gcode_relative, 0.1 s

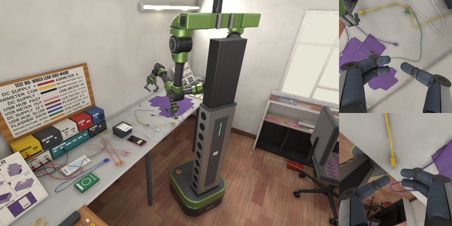R 272 141 852, 3 -8 -100, 99 -12 4, 21, tips 0 -19 129, 12 18 131, -12 19 131. L 465 280 1071, 0 0 -100, 40 92 0, 19, tips 0 19 129, 12 -18 131, -12 -18 131. Base. Camera -992 860 1757, 76 -40 -50, -46 -89 2

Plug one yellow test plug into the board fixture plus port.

T1 G91 G1 X0.0 Y0.0 Z0.0 A0.0 B0.0 C0.0 S21.0
T2 G91 G1 X0.0 Y0.0 Z0.0 A0.0 B0.0 C0.0 S19.3
